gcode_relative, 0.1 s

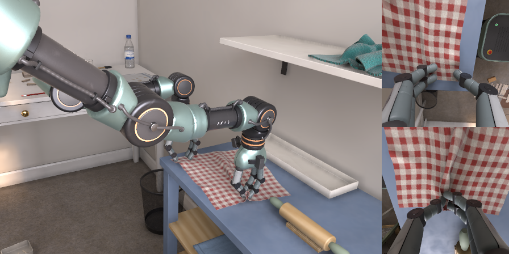R 631 -131 18, 3 7 -100, 100 0 3, 0, tips 0 -5 146, 12 4 148, -12 7 147. L 571 128 18, 2 -7 -100, -100 -1 -2, 31, tips 0 24 146, 12 -23 147, -12 -24 147. Base. Camera 121 -727 529, 45 80 -39, 88 -47 3

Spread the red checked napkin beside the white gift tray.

T1 G91 G1 X0.3 Y0.2 Z1.4
T1 M100 (thumb) 0.0 1.5 -1.5
T1 M100 (index) 0.0 -1.5 -1.0
T1 M100 (middle) 0.0 -1.5 -1.0
T2 G91 G1 X0.1 Y-0.4 Z7.0 A0.0 B0.0 C0.0 S32.3
